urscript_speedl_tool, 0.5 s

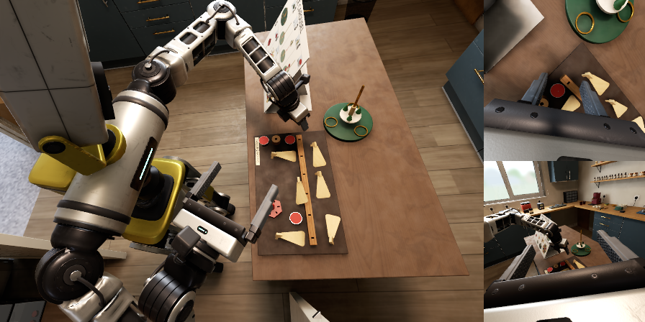R -53 381 151, 50 7 86, 86 -15 -48, 110. L 104 689 482, 31 95 8, 55 -10 -83, 58. Base. Camera 793, -12 89 44, 99 14 0

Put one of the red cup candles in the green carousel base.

speedl(in_tool([0.000, 0.000, 0.000, 0.00, 0.00, 0.00]), a=5) # right
rq_move(0) # right
speedl(in_tool([-0.212, -0.093, -0.007, 0.25, -0.04, -0.26]), a=5) # left
rq_move(112) # left
set_base([0.000, 0.000, 0.000])
